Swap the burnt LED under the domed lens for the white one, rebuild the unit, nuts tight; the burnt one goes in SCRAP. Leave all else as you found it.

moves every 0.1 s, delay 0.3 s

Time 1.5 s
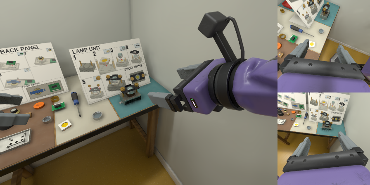C537 R518545314458551575575472560094e619538251 L416567316554564554569502428094e365581222 E496537

hold
R500501502499502500500
R499504506498506501500e494495508
R497508513497514503500e485487516
R494514521495523504500e474479525
R491519529493531506500e462473533
R490522533492536508500e452472541
R489524535493539510500e446476545
R489524535494541511500e441477540
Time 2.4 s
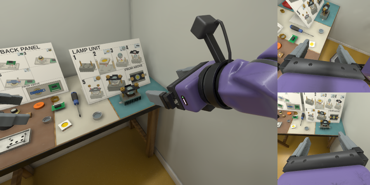C537 R517548319469553579584477549094e612533258 L416567316554564554569502428094e365582222 E496537

R489524534495540511500
R489523532496539511500
R490520526498533509500
R493515520499525507500
R496509512500516505500
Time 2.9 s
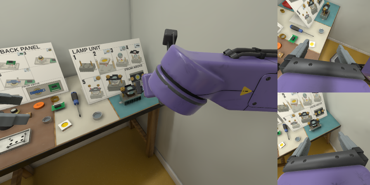C537 R513557332504559580600492501094e590523272 L416567316554564554569502428094e365581222 E496537

hold
R500502502
hold
hold
hold
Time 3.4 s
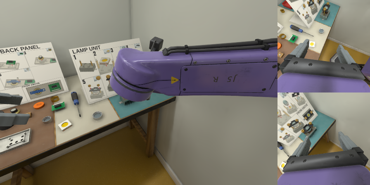C537 R510561339522562576596500473094e580521276 L416567316554564554569502428094e365581222 E496537

R500498500 L500498500
R500494500e500495500 L500495500e500495500
R500489500e500489500 L500489500e500489500
R500482500e500481500 L501482500e500482499
R501476500e500476500 L501476500e500476500
R501470500e500472499 L501470499e500472501
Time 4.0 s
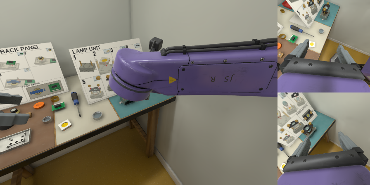C537 R510561339522562576596500472094e580521276 L416566316554564554569502428094e365581222 E496537

R501466500e500470499 L500466500e500469502
R500465500e500469499 L500465500e500468502
R500467500e499469500 L500467500e500468501
R500468500e499469499 L500468500e500469500
R500471500e499470500 L500470500e500470500
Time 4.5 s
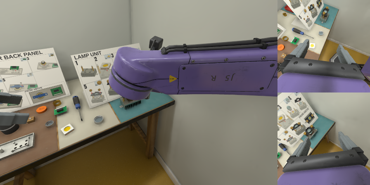C537 R510560339522562576596500472094e580520276 L416565316554564554569502428094e365580223 E496537

R500471500e500471500 L500471500e500471500
R500472500e500472501 L500472500e500472499
R500471500e500471500 L500471500e500472500
R500470500e500471500 L500470500e500471500
R500471500e500471500 L500471500e500471500
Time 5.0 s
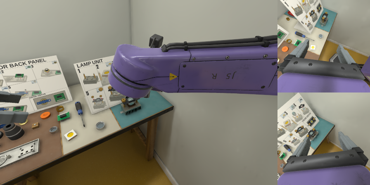C537 R510560339522562576596500472094e579520276 L416565316554564554569502428094e365579223 E496537

R500471499e500471500 L500471499e500471500
R501471499e500471500 L500471500e500471500
R501471500e500471500 L500471500e500471499
R501472500e500471500 L501472500e500471499
R500472500e500471500 L501472500e500471500
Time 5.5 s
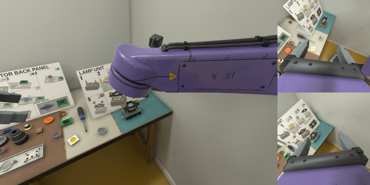C537 R510560339522562576596500472094e579520276 L416565316554564554569502428094e365579223 E496537

R500472500e499471500 L501472500e500472500
R500471500e499471500 L500471500e500472500
R500472500e500471500 L500472500e500472500
R500473500e500472501 L500473500e500472499
R500476500e500473502 L500476500e500474497
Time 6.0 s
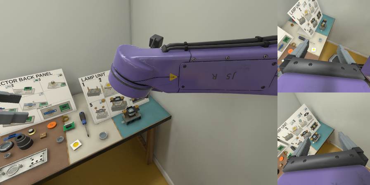C537 R510560339522562576596500472094e580520276 L416565316554564554569502428094e365580223 E496537

R500481500e500477502 L500481499e500478497
Re500484502 L500488500e500486498
hold
L500497500
hold
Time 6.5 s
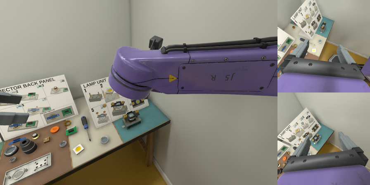C537 R510561339522562576596500472094e579521276 L416566316554564554569502428094e365581222 E496537

hold
hold
B500500501
B500500506
B500500515
R500499500 B500500527
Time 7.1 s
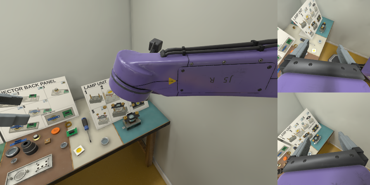C537 R510562339522562576596500472094e580522277 L416567316554564554569502428094e365582222 E496537

R499499499 B500500537
R498499499 L498500499 B500500547
B500500555
B500500563
L499499499 B500500569
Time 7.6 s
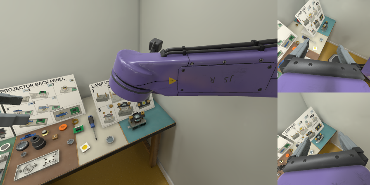C537 R510562339522562576596500472094e578522278 L416567316554564554569502428094e365582219 E496537

B500500574
B500500578
R499499499 B500500581
L500500499 B500500583
B500500583
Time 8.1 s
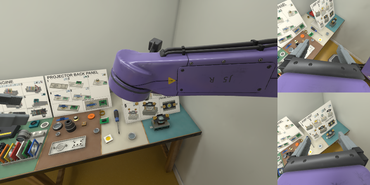C537 R510562339522562576596500472094e577522279 L416567316554564554569502428094e365582218 E496537

R500500500 B500500581
B500500577
R501500500 B500500573
B500500568
B500500561
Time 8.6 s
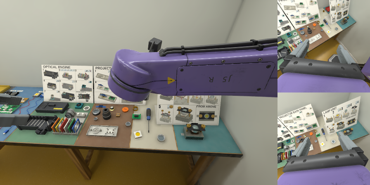C537 R510562339522562576596500472094e578521279 L416567316554564554569502428094e366582218 E496537

B500500553
B500500544
R502500500 B500500534
L502500501 B500500524
B500500513
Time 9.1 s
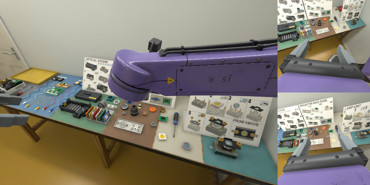C537 R510562339522562576596500472094e578521278 L416567316554564554569502428094e366582220 E496537

R502500500 L503500501 B502500504
B508500500
B518500499
B529500499
R500502506 B539500499
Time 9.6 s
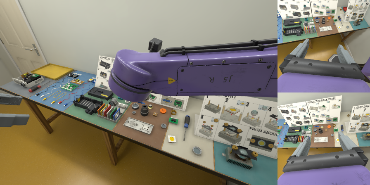C537 R510562339522562576596500472094e580522278 L416567316554564554569502428094e366582223 E496537

B547500499
B554500499
L500500502 B561500499
B566500500
B569500500
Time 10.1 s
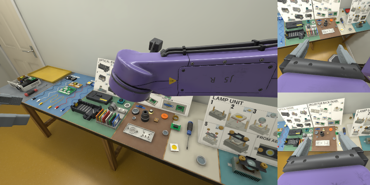C537 R510562339522562576596500472094e580522280 L416567316554564554569502428094e365582225 E496537

B570500499
B570500499
B568500499
B565500499
B560500499
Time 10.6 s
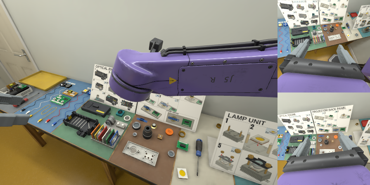C538 R510562339522562576596500472094e580522280 L416567316554564554569502428094e365582226 E496537

B554500500
B546500500
B537500500
B527500500
B518500500
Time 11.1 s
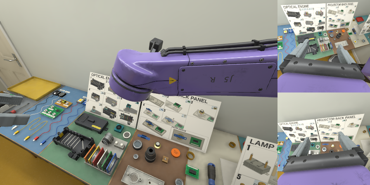C538 R510562339522562576596500472094e580522278 L416567316554564554569502428094e365582224 E496537

hold
B501500496
B499500490
B500500483
B500500476
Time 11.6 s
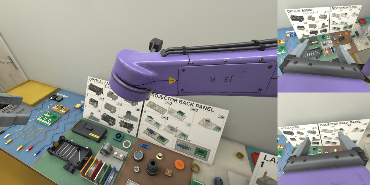C538 R510562339522562575596500472094e580521275 L416567316554564554569502428094e366582222 E496537

B500500469
L502500502 B500500463
B500500457
R502499498 B500500451
B500500445
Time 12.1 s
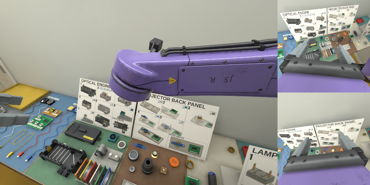C538 R510562339522562576596500472094e581522275 L416567316554564554569502428094e366582224 E496537

B500500440
B500500434
L501500501 B500500430
B500500426
B500500423
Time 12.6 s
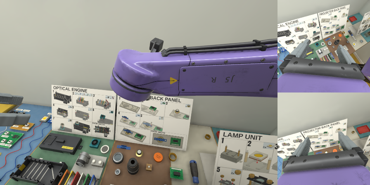C537 R511562339522562576596500472094e582522274 L417567316554564554569502428094e366582226 E496537

B500500420
R501500500 B500500417
B500500415
B500500414
B500500413
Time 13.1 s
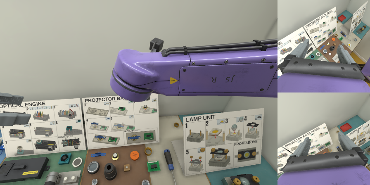C537 R511562339522562576596500472094e582522274 L417567316554564554569502428094e366581227 E496537

B500500412
B500500413
B500500414
B500500416
B500500417
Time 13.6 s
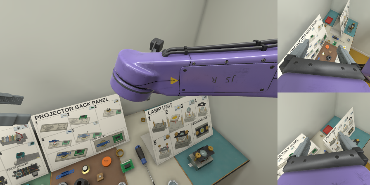C537 R511562339522562576596500472094e582522274 L417567316554564554569502428094e366581227 E496537

B500500420
B500500423
B500500427
B500500431
B500500436
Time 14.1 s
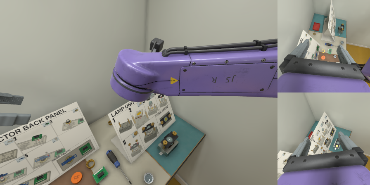C537 R511562339522562576596500472094e582522274 L417567316554564554569502428094e366581226 E496537

B500500441
B500500447
B500500452
R499500500 L499500499 B500500458
B500500464
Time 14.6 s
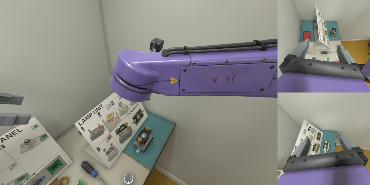C537 R511562339522562576596500472094e581522275 L417567316554564554569502428094e366581225 E496537

B500500471
B500500478
B500500485
R499500499 L499500499 B500500492
hold
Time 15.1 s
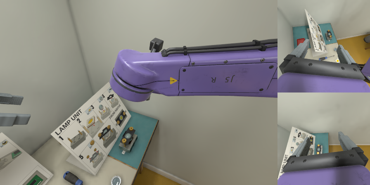C537 R511562339522562576596500472094e580522276 L416567316554564554569502428094e365582223 E496537

hold
R499499500
hold
hold
hold
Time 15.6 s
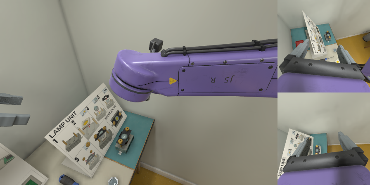C537 R511562339522562576596500472094e580522276 L416567316554564554569502428094e366582222 E496537

E502502
E519516
E546539
E573561
E583569
E570558
